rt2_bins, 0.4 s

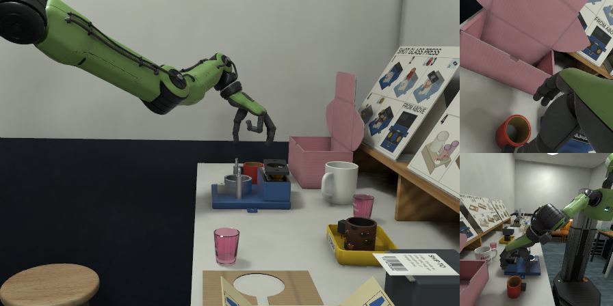R 463 -662 126, -1 1 -100, -30 -95 0, 75, tips 15 2 125, 24 92 125, 6 92 125, -10 40 66. Base. Camera -933 -457 383, 97 -10 -21, -10 -99 2

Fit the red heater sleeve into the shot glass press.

0 126 123 88 128 126 136 54 128 128 128 128 128 128 128 128 128 128 128 128 128 128 128
